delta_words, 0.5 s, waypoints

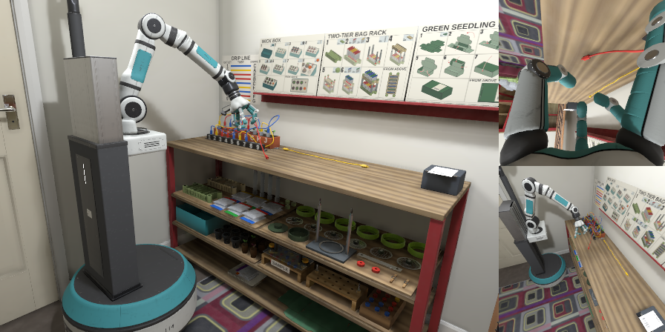R 6 229 1573, 47 86 -19, 87 -41 27, 40, tips 0 -28 132, 112 -37 129, 16 23 132, -17 23 133, -113 -37 128. Base. Camera 1173, 1 27 96, 100 -2 0

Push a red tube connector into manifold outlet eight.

R right 50 down 24 near 25 tipaway 15 cw 36 tipleft 6 close 1t500500500i501500501m500500500r500499499l500500501 B500500500
